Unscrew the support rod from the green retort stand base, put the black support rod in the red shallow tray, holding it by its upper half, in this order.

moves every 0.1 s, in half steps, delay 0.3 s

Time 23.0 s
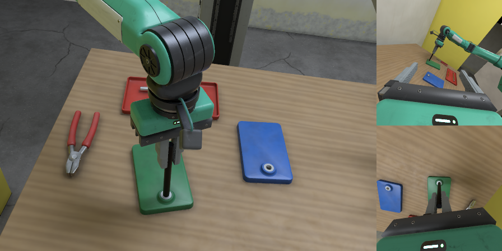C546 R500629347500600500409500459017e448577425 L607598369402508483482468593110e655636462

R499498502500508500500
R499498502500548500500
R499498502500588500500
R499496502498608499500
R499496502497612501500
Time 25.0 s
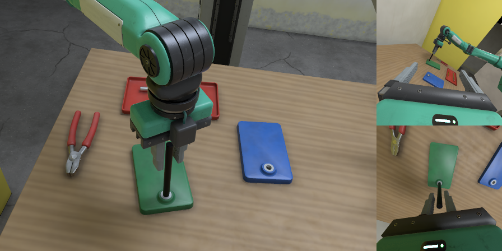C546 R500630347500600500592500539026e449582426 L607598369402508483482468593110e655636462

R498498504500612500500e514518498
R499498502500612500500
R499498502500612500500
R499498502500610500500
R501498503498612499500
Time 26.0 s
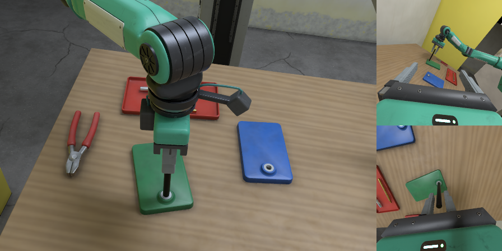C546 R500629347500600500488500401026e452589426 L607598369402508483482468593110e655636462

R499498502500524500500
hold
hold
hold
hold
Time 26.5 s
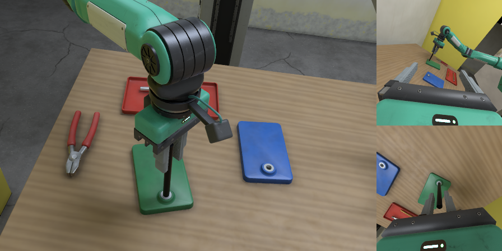C546 R500630347500600500434500425026e453591427 L607598369402508483482468593110e655636462

hold
R496498503
hold
hold
hold
R501498503500500500474
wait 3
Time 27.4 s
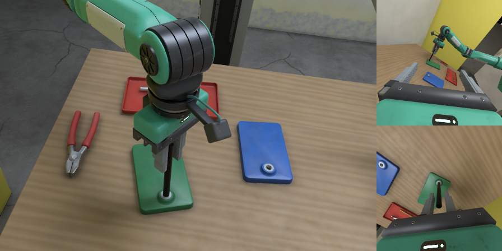C546 R500630347500600500434500425025e453591427 L607598369402508483482468593110e655636462

R498496504500474500500
R498498504500430500500
R498498504500400500500
R498498504500390500500
R498498504500388500500
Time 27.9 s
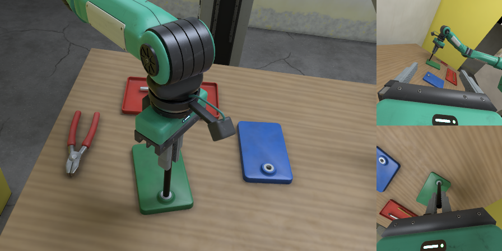C546 R500630347500600500446500416012e453591427 L607598369402508483482468593110e655636462

R498498504500388500500e504494497
R498498504500388500500
R498498504500388500500
R498498504500388500500
R498498504500388500500
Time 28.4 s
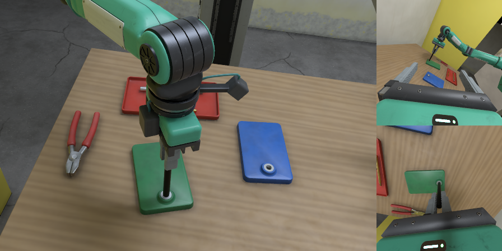C546 R500629347500600500543500410012e451588426 L607598369402508483482468593110e655636462

R498498504499390502500
R498498504499388502500
R496498503500388500500
R498500504499388502500
R498500504499390502500
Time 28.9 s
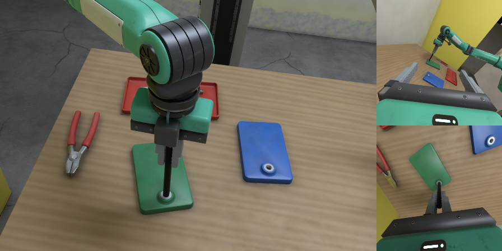C546 R500629347500600500600500492012e450584426 L607598369402508483482468593110e655636462

R498500504501388503500
R496500503501390503500
R496500503499388502500
R496500503499388502500
R496500503501388503500
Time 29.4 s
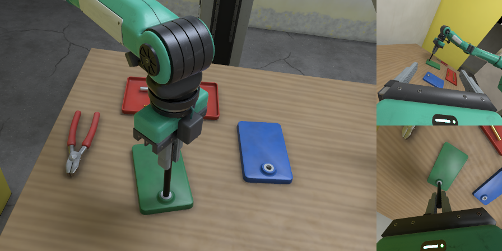C546 R500629347501600500557500582012e449581426 L607598369402508483482468593110e655636462

R496500503499388502500
R496500503499388502500
R496500503499390502500e505500498
R496500503499388502500
R496500503499388502500
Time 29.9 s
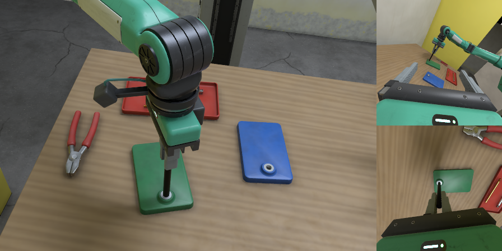C546 R500629347501600500457500590012e448578426 L607598369402508483482468593110e655636462

R496500503499388502500
R496500503499390502500
R496500503499388502500
R496502503499412502500
R496502503499458502500
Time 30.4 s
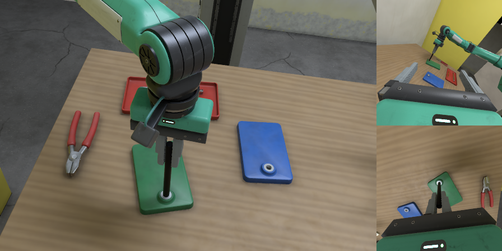C546 R500629347501600500400501509012e448577426 L607598369402508483482468593110e655636462

hold
hold
R496502503500502500515
hold
hold
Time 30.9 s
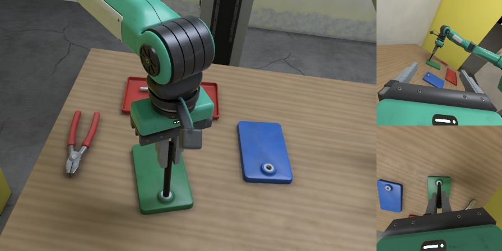C546 R500629347500600500409500459012e448576425 L607598369402508483482468593110e655636462

hold
R501496503499508502500
R501496503500546500500
R499498502498588499500
R498498504498606499500
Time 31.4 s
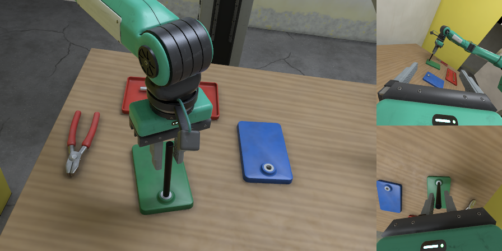C546 R499630347500600500408500460027e448576426 L607598369402508483482468593110e655636462

R498498504498612499500
R499498502500610500500
R499498502500610500500
R499496502498612499500e511516496
R499496502498614499500
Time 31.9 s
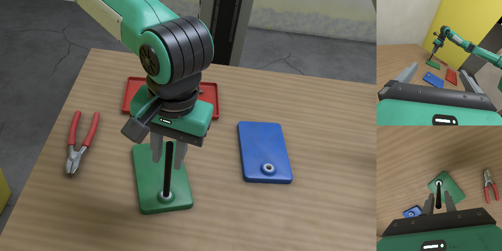C546 R499630347500600500409500543027e448577426 L607598369402508483482468593110e655636462

R498498504500612500500
R499498502500612500500
R499498502498610499500
R499498502498612499500
R498498504498612499500
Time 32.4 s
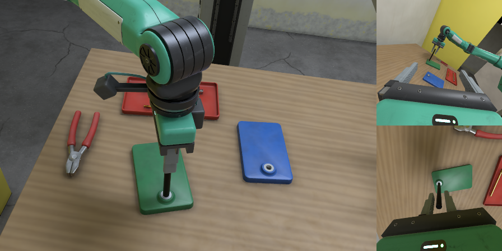C546 R499629347500600500492500600027e449580426 L607598369402508483482468593110e655636462

R500498504500612500500
R501498503500610500500
R499498502498610499500
R499498502498610499500
R499498502500612500500
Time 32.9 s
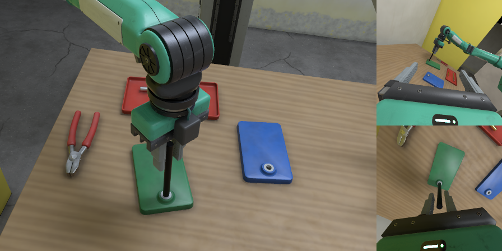C546 R500629347500600500582500557027e449582426 L607598369402508483482468593110e655636462

R499498502500612500500
R498498504500612500500
R498498504498612499500e512520499
R499498502498610499500
R499498502500612500500
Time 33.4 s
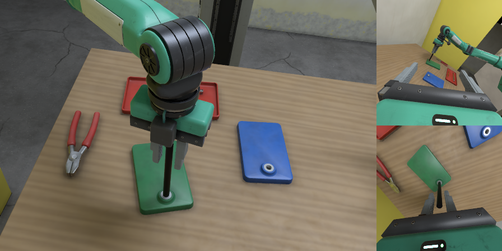C546 R500629347500600500591500458027e450584426 L607598369402508483482468593110e655636462

R499498502500612500500
R501498503500612500500
R501498503498610499500
R498498504498610499500
R498498504500604500500
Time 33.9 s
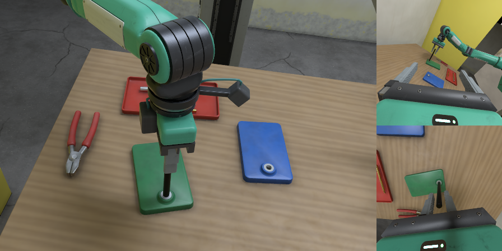C546 R500629347500600500509500400027e452588426 L607598369402508483482468593110e655636462

R499498502500566500500
hold
hold
R498498504500500500500
hold
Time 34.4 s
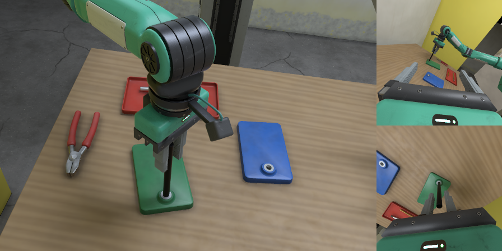C546 R500629347500600500434500425027e453591427 L607598369402508483482468593110e655636462

hold
R499498502500500500474
hold
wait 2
R498498504500492500500
R498498504500454500500
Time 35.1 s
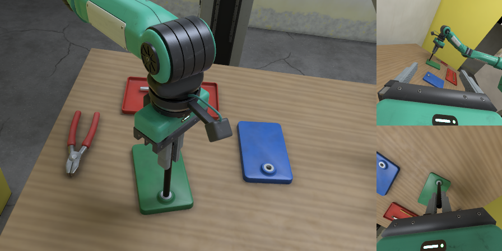C546 R500629347500600500434500425012e453591427 L607598369402508483482468593110e655636462

R498498504500412500500
R498498504500392500500
R498498504500388500500
R498498504500388500500
R498498504500388500500
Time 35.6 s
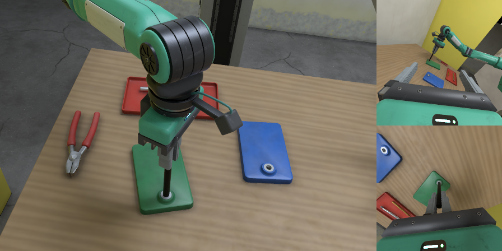C546 R500629347500600500462500407012e452590426 L607598369402508483482468593110e655636462

R498498504500388500500
R498498504500388500500
R498498504500388500500
R498498504500388500500
R498500504499388502500e507496495
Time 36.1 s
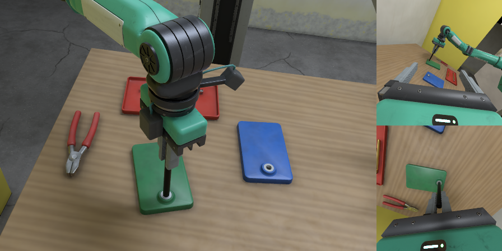C546 R500629347500600500561500421012e450586426 L607598369402508483482468593110e655636462

R498500504499388502500
R496500503500390500500
R498500504499388502500
R498500504499388502500
R496500503501390503500
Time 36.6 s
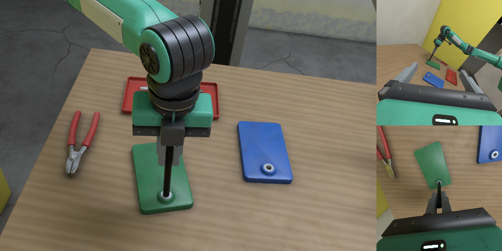C546 R500629347501600500599499514012e449583426 L607598369402508483482468593110e655636462

R496500503501388503500
R496500503499388502500
R496500503499388502500
R496500503499390502500
R496500503499388502500
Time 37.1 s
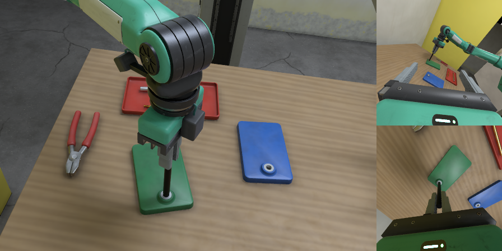C546 R500629347501600500528500596012e448580426 L607598369402508483482468593110e655636462

R496500503499388502500
R496500503499390502500
R496500503499390502500
R496502503499388502500
R496502503499390502500
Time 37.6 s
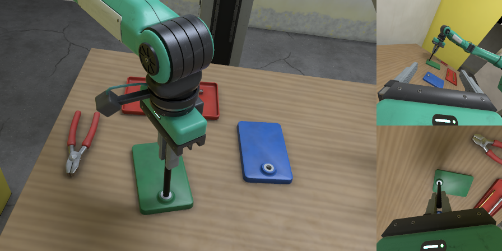C546 R500629347501600500431500573012e448577426 L607598369402508483482468593110e655636462

R496502503499388502500
R496502503499396502500
R496502503499436502500
hold
hold
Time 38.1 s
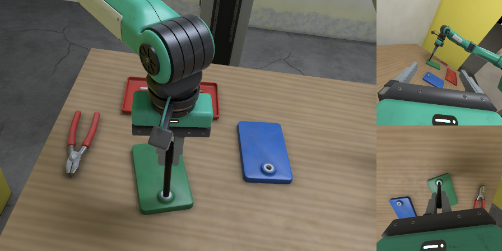C546 R500629347501600500401501487012e448576425 L607598369402508483482468593110e655636462

R496502503500500500500
hold
hold
R496502503500502500514
hold
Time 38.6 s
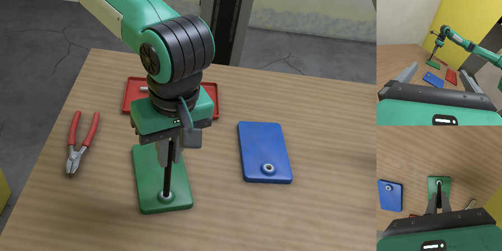C546 R500629347500600500409501459012e448575425 L607598369402508483482468593110e655636462

hold
hold
R501496503497508501500
R501496503497546501500e507514499
R499498502500588500500
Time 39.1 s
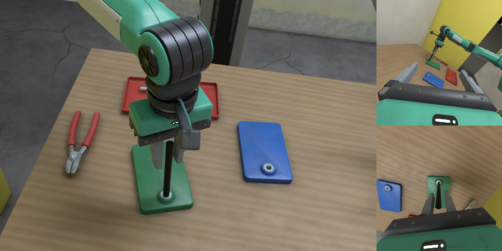C546 R499629347500600501409501459026e448575425 L607598369402508483482468593110e655636462

R498500504501608498500
R499498502498610499500
R498498504498610499500
R499496502500612500500
R499498502500612500500
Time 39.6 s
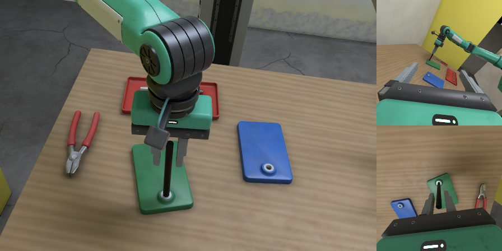C546 R500629347500600500401500513026e448577426 L607598369402508483482468593110e655636462

R501498503498612499500
R498498504498612499500
R498498504498612499500
R499498502500612500500
R499498502500610500500
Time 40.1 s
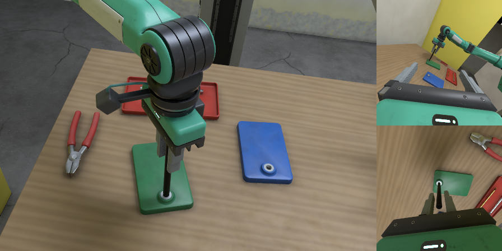C546 R500629347500600500461500592026e448579426 L607598369402508483482468593110e655636462

R499498502498612499500
R499498502498612499500
R498498504498612499500
R501498503500612500500
R499498502500612500500
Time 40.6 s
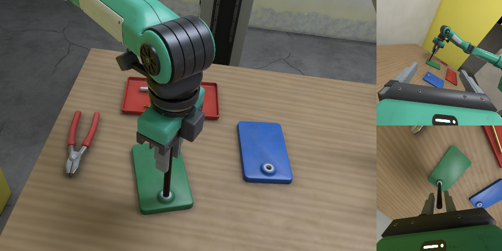C546 R500629347500600500560500580026e449581426 L607598369402508483482468593110e655636462

R499498502498612499500
R498498504498610499500e509518500
R498496504500612500500
R501498503500612500500
R499498502500614500500
